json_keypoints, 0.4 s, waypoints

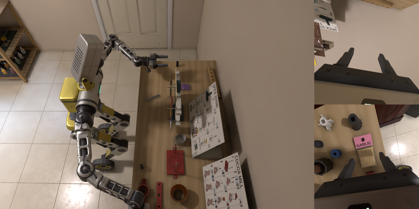R 365 -693 52, -2 -26 -97, -100 9 0, 72. L 537 294 229, 100 -4 2, 4 100 0, 72. Base. Camera 509 -838 1402, -3 54 -84, 100 0 -4
{"right": {"points": [368.1, -662.0, 167.6, 411.3, -697.6, 51.8, 319.4, -688.8, 51.7]}, "left": {"points": [417.3, 298.1, 227.0, 538.9, 339.7, 229.3, 535.5, 247.5, 229.5]}, "base": [0.0, 0.0, 0.000]}

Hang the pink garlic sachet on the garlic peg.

{"right": {"points": [368.3, -661.6, 163.1, 411.6, -697.1, 47.4, 319.6, -688.4, 47.2]}, "left": {"points": [417.4, 298.1, 226.9, 539.0, 339.8, 229.2, 535.5, 247.5, 229.4]}, "base": [-0.2, 0.0, 0.000]}
